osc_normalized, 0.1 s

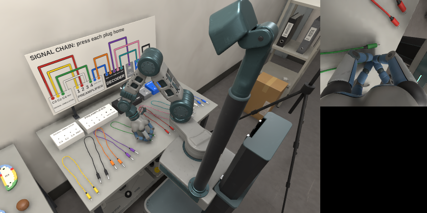R 336 78 23, -47 -20 -86, -83 42 36, 7, tips 0 -16 155, 9 0 153, 0 10 153, -14 0 155. Base. Camera -167 577 965, 47 -54 -70, -72 -69 6

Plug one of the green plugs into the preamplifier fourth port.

[0.070, 0.030, 0.064, -0.044, -0.076, -0.039, 1.00, 0.000, 0.000, 0.000, 0.000, 0.000, 0.000, 0.000, 0.000, 0.000, 0.000, 0.000, 0.000, 0.000, 0.000, 0.000]
